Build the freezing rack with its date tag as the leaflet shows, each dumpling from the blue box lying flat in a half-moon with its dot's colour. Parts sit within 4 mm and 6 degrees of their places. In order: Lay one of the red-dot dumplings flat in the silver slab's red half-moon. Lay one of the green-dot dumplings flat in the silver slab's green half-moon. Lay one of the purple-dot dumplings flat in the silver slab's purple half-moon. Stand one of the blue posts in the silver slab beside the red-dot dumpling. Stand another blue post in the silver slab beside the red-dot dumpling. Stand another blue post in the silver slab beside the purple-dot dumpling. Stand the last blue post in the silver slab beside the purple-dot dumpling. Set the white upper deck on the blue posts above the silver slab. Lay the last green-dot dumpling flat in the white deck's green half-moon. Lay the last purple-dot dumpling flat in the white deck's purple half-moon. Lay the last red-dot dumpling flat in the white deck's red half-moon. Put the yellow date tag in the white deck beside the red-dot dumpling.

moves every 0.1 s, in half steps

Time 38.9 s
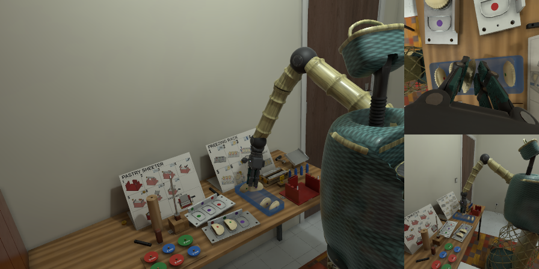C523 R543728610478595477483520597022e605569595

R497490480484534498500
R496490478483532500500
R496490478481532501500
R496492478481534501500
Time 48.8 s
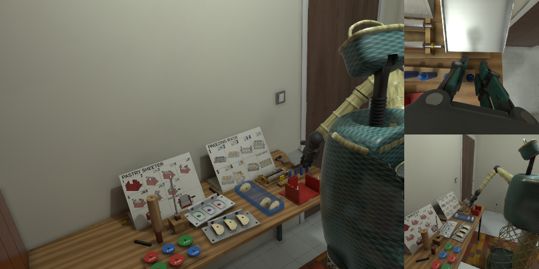C523 R633740669489589545597500524026e718601625

R500514500
hold
R499500498
R499500498502500499474
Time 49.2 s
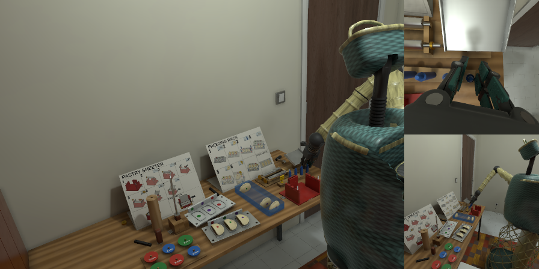C523 R633742669489589545597500524026e718602625

hold
hold
hold
R499500498
R499492498
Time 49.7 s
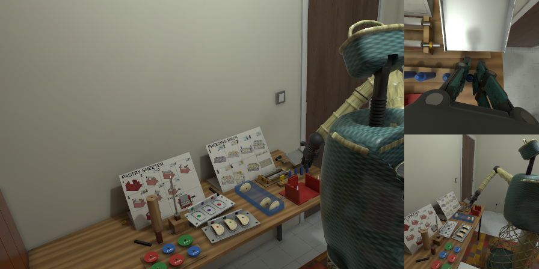C523 R633742669489588545597500524016e718602625

R500480500
R500472500
R499468498
R497466499
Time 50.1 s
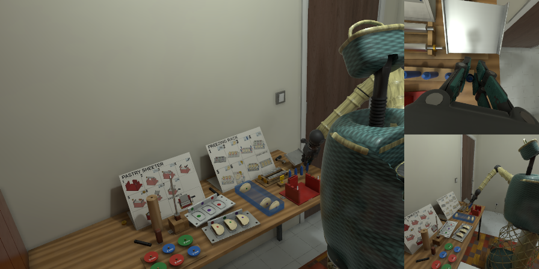C523 R633737669489588546597500524016e720598623

R497468499
R500480500
hold
hold
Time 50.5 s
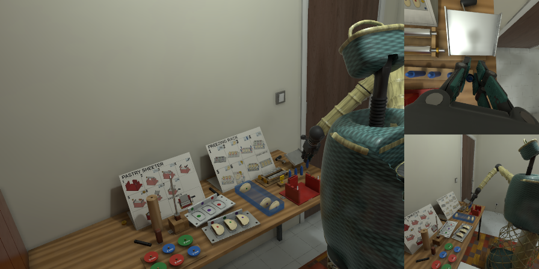C523 R633731669489588545597500524016e721595622

hold
R501474491500494500500e509472486
R501444480500486500500e523452470
R486424465500478500500e520436462
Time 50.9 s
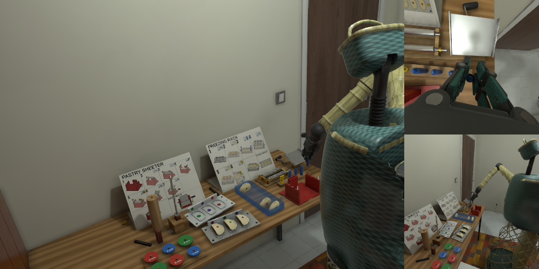C523 R634727668487588545596500527016e724590619

R466422451500474500500e505432464
R444432444498476501500
R428446440497478499500
R416458438499478498500
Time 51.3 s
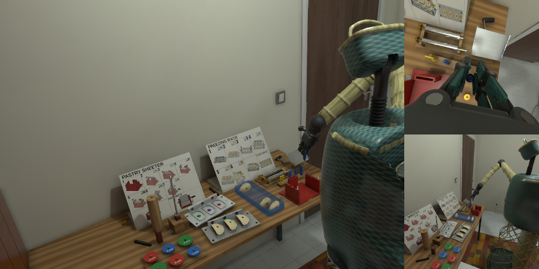C523 R623710656478588542589500546016e721577613

R412468437500480500500
R409478436500482500500
R408484439498482501500
R406488440498482501500
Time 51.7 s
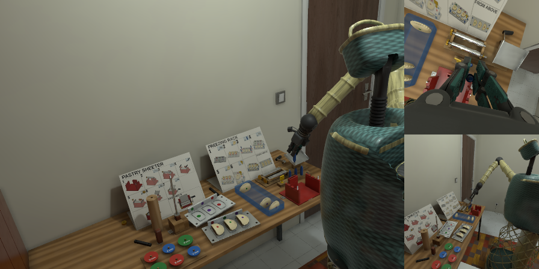C523 R604704642473588538581499558016e706571615

R406492440501484502500
R406496440501484502500
R406498440498486501500
R406502440498486501500
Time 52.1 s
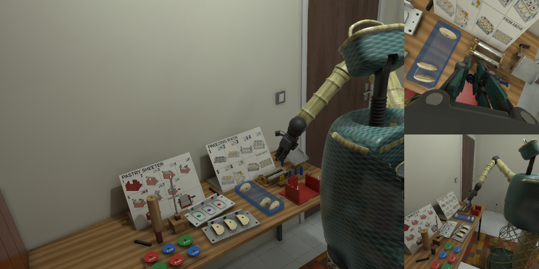C523 R583702628469589535574500567016e687568617

R404504440501484502500
R404506440501484502500
R405508442499486503500e405498498
R407512441498486501500e404502494
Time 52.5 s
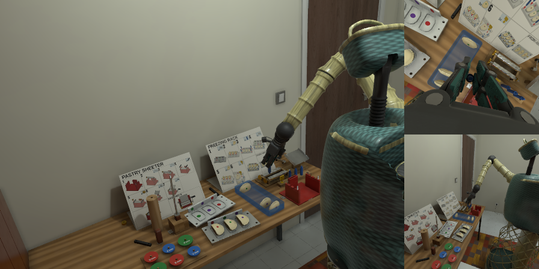C523 R563703615465588531566500575016e665568618

R407514441500484500500e407508493
R406516440501484502500e407512493
R407516441501486502500
R409522441501486502500
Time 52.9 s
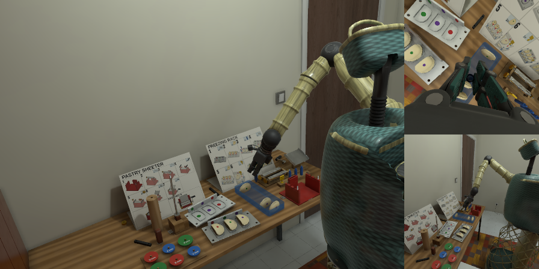C523 R545706604462588528559500581016e643571616

R409524443501484502500
R409526441498484501500
R409528443498484501500
R411532442501484502500
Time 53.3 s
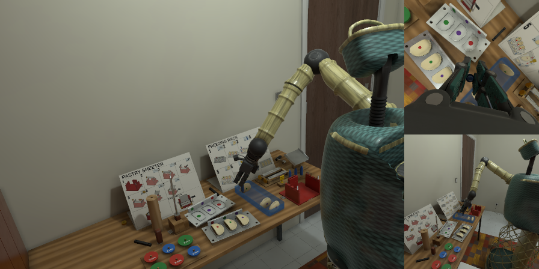C523 R522712589459589522548500588016e623577612

R413536441501482502500e417532474
R415540440501482502500e416534470
R416544442501482502500
R419548445501482502500
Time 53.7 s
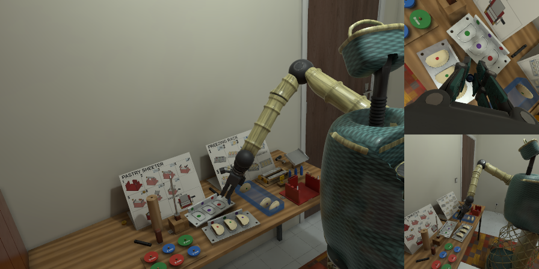C523 R503720575456588517535500594016e604585605

R426548447498482501500
R442540456498484501500
R458530469501488502500
R480516486
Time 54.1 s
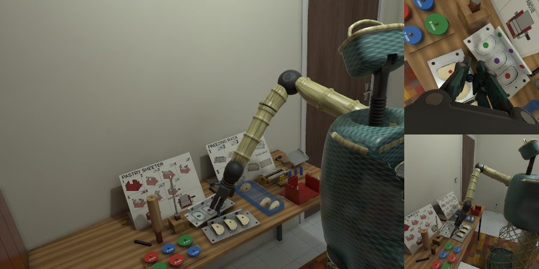C523 R491728566455589511525500597016e591594600

R495506498
hold
hold
hold
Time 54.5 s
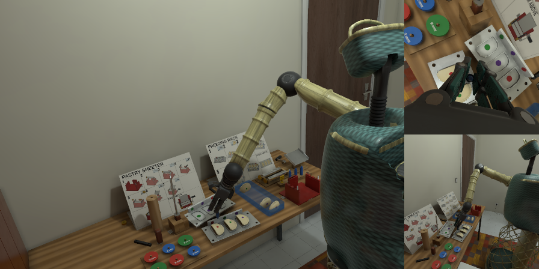C523 R489729565454588511524500597016e591595600

hold
R479504491
R459508482
R446510476
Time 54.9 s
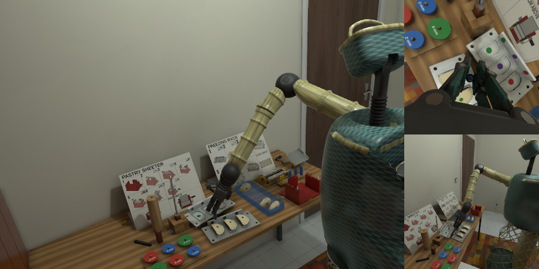C523 R485730563454588511524500597016e587597597

R442512471e474544493
R449518474e480558503
R459526483e483562506
R475532490e496562517
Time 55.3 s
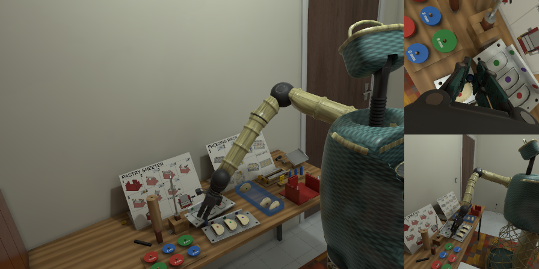C523 R474733558455588511524500597016e582608596

R492536495e499550515
R500528500
R503520501
R502516499
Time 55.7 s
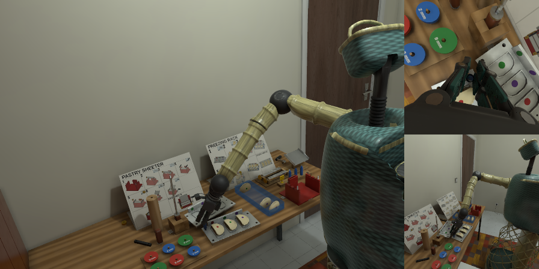C523 R473739557454588511524500597016e581616598

R499516498
R499516498
R502516499
R502512499
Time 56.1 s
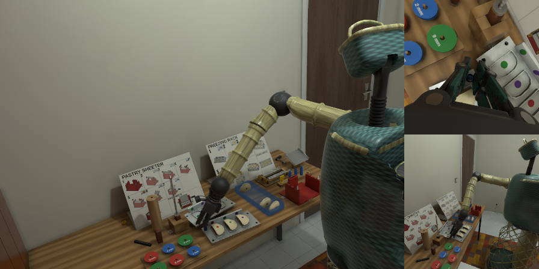C523 R473742557454588512524500597016e581618598

hold
hold
R499508498499498498510
hold
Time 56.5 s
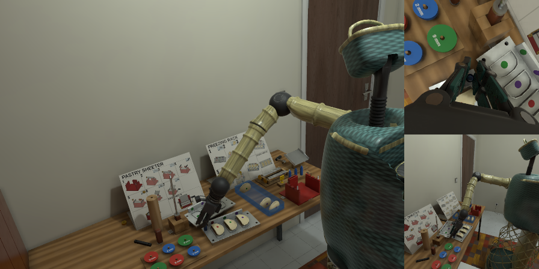C523 R473742557454588511524500597018e581618598

R500506500500500500500
hold
R500500500
hold
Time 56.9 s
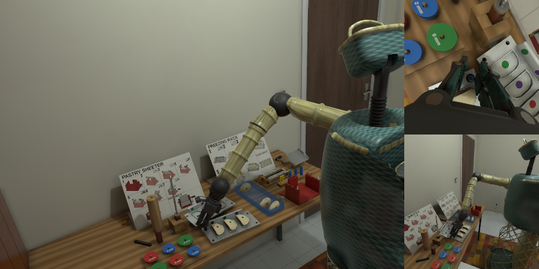C523 R473743557454588511524500597026e581618598

hold
R500476500
R503448503
R518434519500502500500
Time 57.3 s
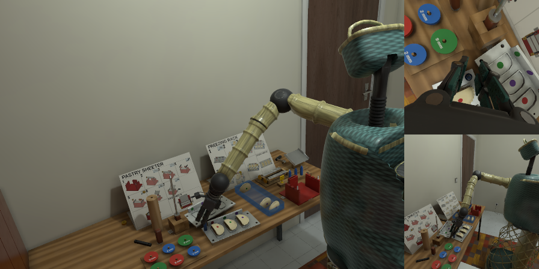C523 R473735558454588511524500597026e582614598

R536438538
R553452555500504500500
R568466566500508500500
R575476568500510500500
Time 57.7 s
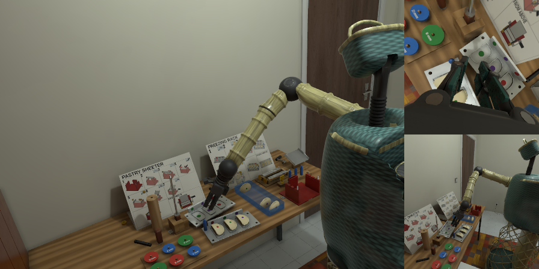C523 R486725570454588514528500596026e595603606

R579482566499510498500
R583484565499512498500
R585486564499514498500
R586490561500514500500
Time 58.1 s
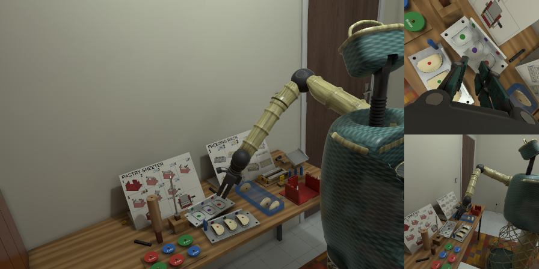C523 R504721585456588517537500593026e611597616

R586492561500514500500
R588494561499514498500
R587494559499516498500
R587494559499516498500e578478519
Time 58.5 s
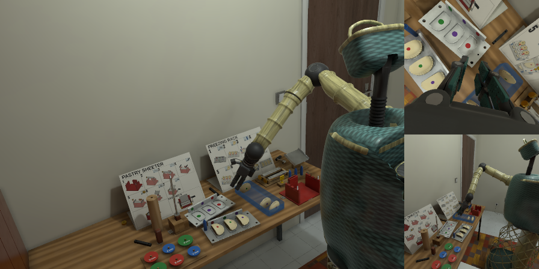C523 R523719598458588522547501588026e630594623

R587496559499516498500
R589498558502516499500
R589500558502518499500
R589502558499518498500
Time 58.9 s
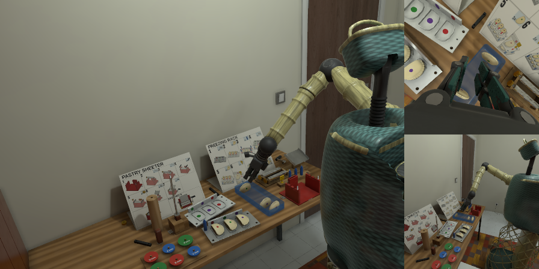C523 R540718610461588527557500582026e649591628

R588502556499518498500
R590504556499518498500
R588504556500518500500
R588506556502518499500
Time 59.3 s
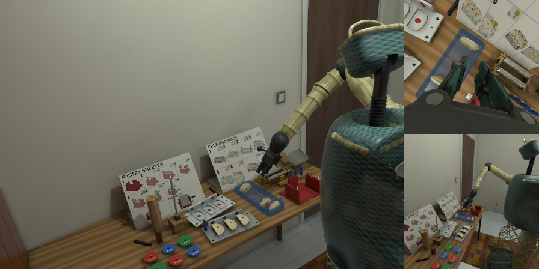C523 R562718624465588532568501573026e669591630

R591506557501520497500
R589508554499520498500
R589510554499520498500
R588512556500520500500
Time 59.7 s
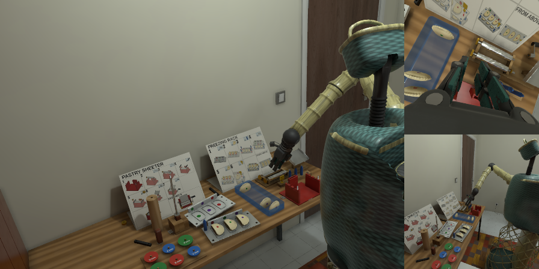C523 R582720637471588536578501562026e688593630

R588514556502520499500
R588516556501520497500
R588516556499520498500
R588520556500522500500
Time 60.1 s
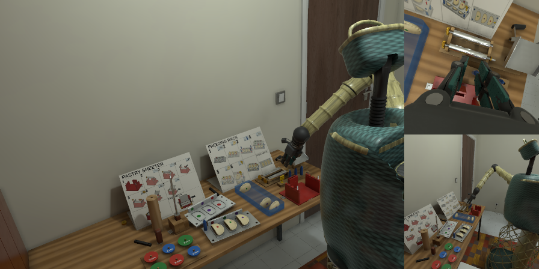C523 R601723650477589540587501549026e706596627

R585524555502522499500
R583528554501522497500
R578530552499522498500
R561526541500518500500
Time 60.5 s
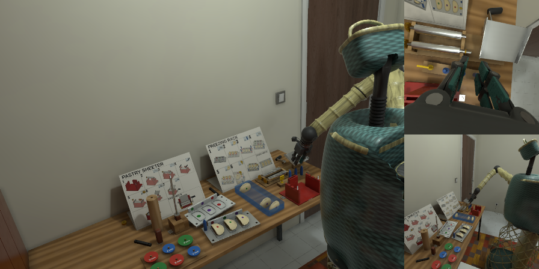C523 R619729661484589543594500535026e719601625

R543520528502512499500
R521510516502506499500
hold
hold
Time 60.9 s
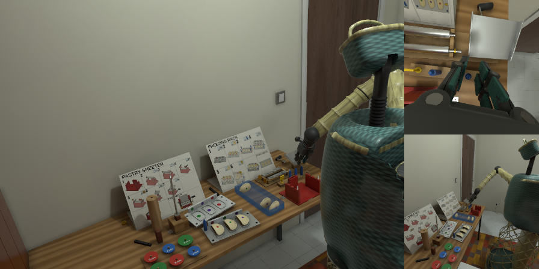C523 R623730664485588544595500531026e722603624

hold
hold
hold
R500522500
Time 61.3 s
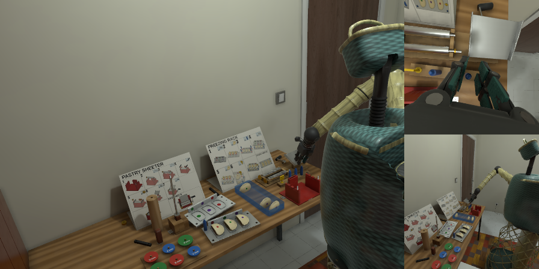C523 R623731665485588544595500531026e722603624

R502540499
R502544499
R500538500
R499532498
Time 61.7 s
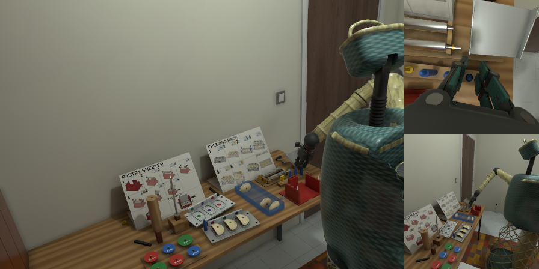C523 R623740665486588544595500531026e720608626

R499522498
R501512497
R499504498
hold
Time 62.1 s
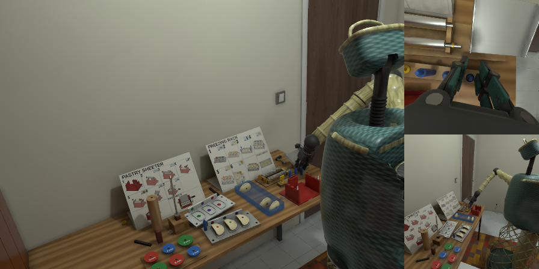C523 R623742664485588544595500531026e719610627

R499502498500500500474
hold
hold
hold
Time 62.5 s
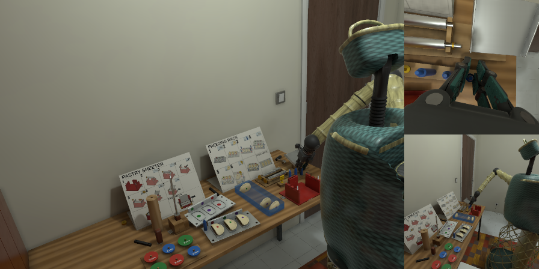C523 R623742664485588544595500531016e719610627

R498498501
R498490501
R500480500
R499472498
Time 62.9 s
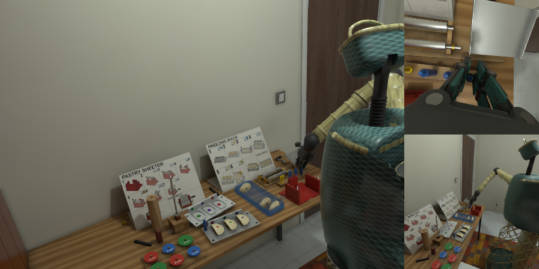C523 R623738665485588544595500531015e720609626

R499468498
R500466500
R500470500
R497482499
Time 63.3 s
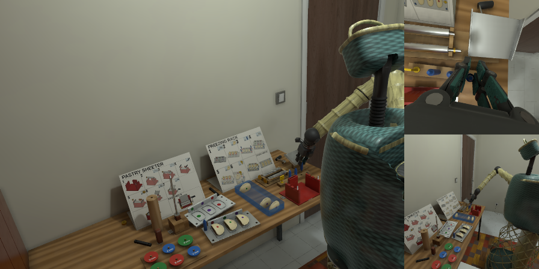C523 R624732665485588544595500531015e722604624

hold
hold
hold
R502474493500496500500
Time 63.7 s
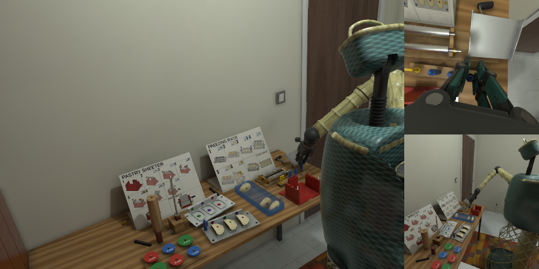C523 R623731664485589544595500531015e722604624

R499446485500492500500
R489426472500486500500
R475420458499482498500
R456428446499480498500
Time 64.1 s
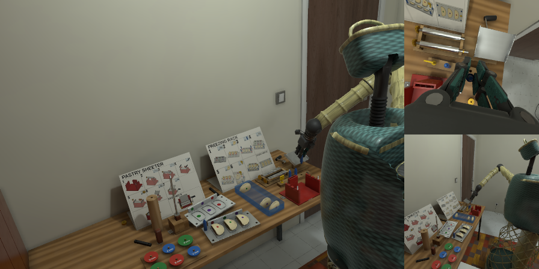C523 R621716659481588543592500540015e727595619

R440442439499480498500
R432458434500480500500
R428470429498480501500
R423476429498480501500
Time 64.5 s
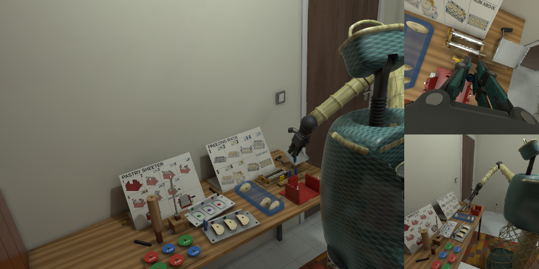C523 R605705642474589539583500555015e719586618

R422484429498480501500
R420490430500480500500
R422494429500480500500
R422496429500482500500
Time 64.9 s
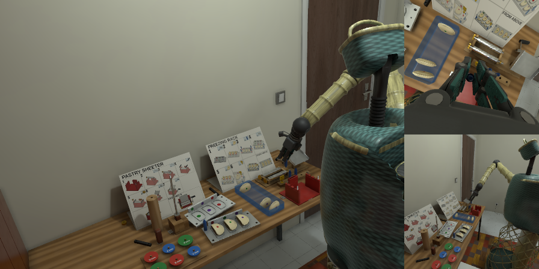C523 R588702627470589535575499567015e703581621

R421500428498482501500
R419504428498482501500
R420506430499482503500
R422508429501482502500
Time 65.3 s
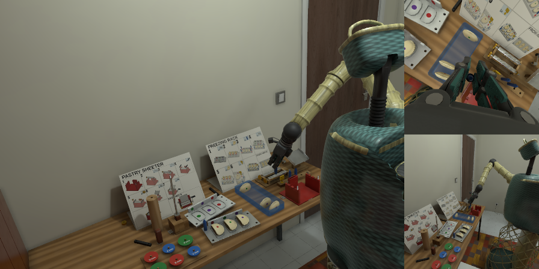C523 R573703613466589531566500575015e683579624

R422510429501482502500
R422512429498482501500
R422516429498482501500
R422518429500484500500
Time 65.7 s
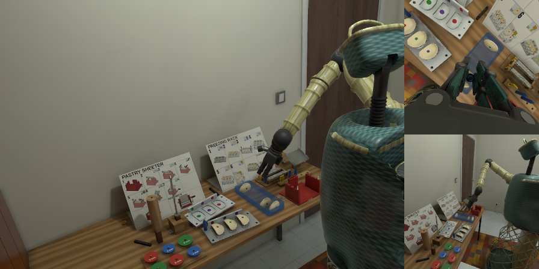C523 R554706595462589525554500584015e662580624

R422520431501484502500
R423522429499482503500
R423522429499482503500
R426526430500482500500
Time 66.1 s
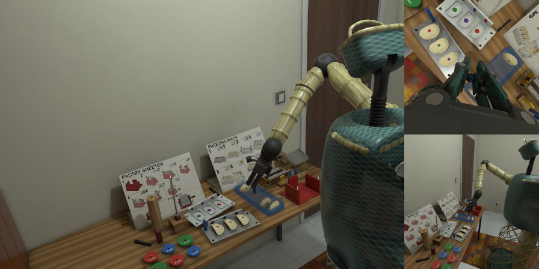C523 R537710579458589520543500590015e640584622

R427528432500482500500
R428532429500484500500
R430534430501484502500
R432540430499482503500
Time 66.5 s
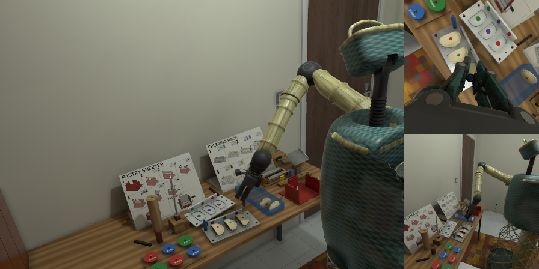C523 R521717563456589515531500595015e619590617

R435542431498482501500
R437546432500482500500
R443548434501482502500
R457542448501486502500
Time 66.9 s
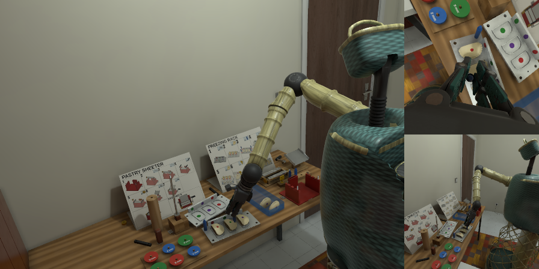C523 R508727548455589509518500598015e602600610

R472530466501490502500
R487516483498494501500
R496506495
R500502500500500500500
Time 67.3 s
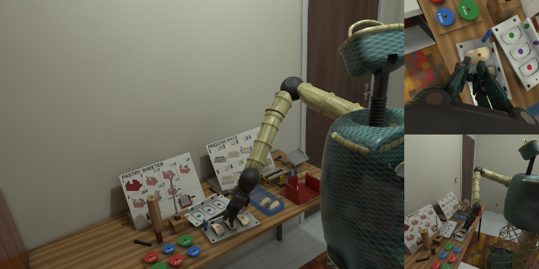C523 R505730545454589507515500599015e597604608

hold
R496502500
R476504492e481496484
R451508484e463500471
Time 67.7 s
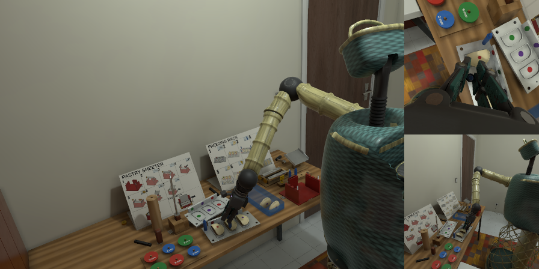C523 R502730544454589507515500599015e595604607

R436510479
R429510478
R429508478
R434510478
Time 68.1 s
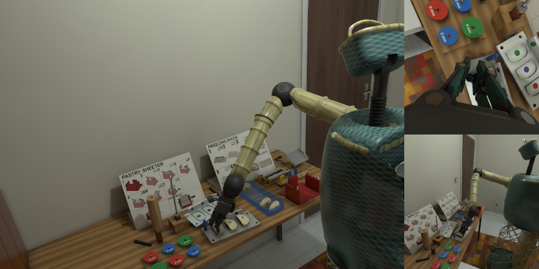C523 R486732539455589507515500599015e584606598

R453522484
R475534490e484546498
R490534497e499556515
R500528500e508546521
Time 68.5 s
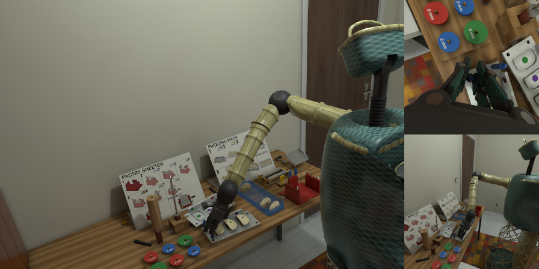C523 R481738537454589507515500599015e580616597

R500522500
R500518500
R500518500
R502520499
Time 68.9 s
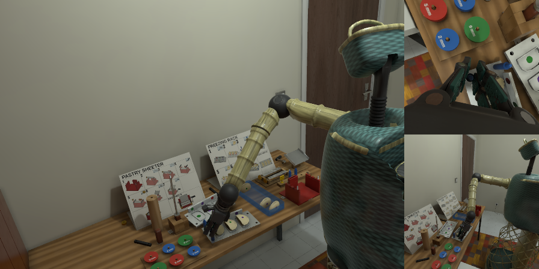C523 R481741537454589507515500599016e580620598

R502514499
hold
hold
R500508500500500500510
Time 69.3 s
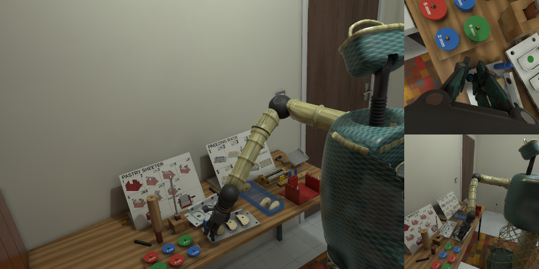C523 R481742537454588507515500599015e580621598

hold
hold
hold
hold
